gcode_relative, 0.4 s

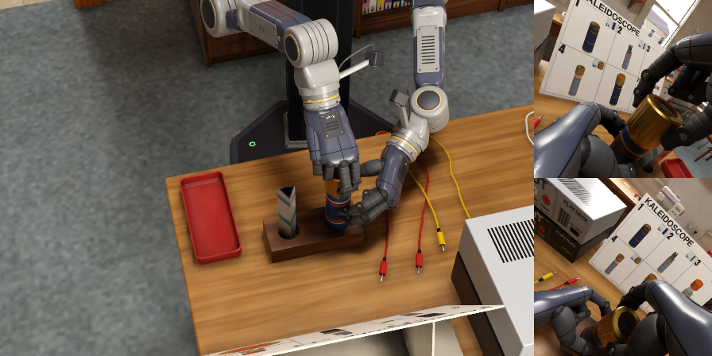R 579 -15 169, -1 -1 -100, 97 26 -1, 43, tips 16 17 124, 23 75 125, 6 75 125, -10 40 59, -21 40 53. L 580 -13 97, 17 -91 -37, -98 -18 0, 36, tips 15 -21 124, 24 -71 125, 6 -72 125, -10 -43 56, -22 -42 51. Base. Camera 1470 -126 1311, -62 -1 -79, 4 100 -4

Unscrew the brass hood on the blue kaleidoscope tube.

T1 G91 G1 X0.2 Y-0.1 Z-0.5 A0.0 B-0.1 C45.9 S28.3
T1 M100 (ring) 0.1 0.8 -1.0
T1 M100 (little) -0.3 0.8 -1.0
T2 G91 G1 X0.0 Y0.0 Z0.0 A0.0 B0.0 C0.0 S21.2
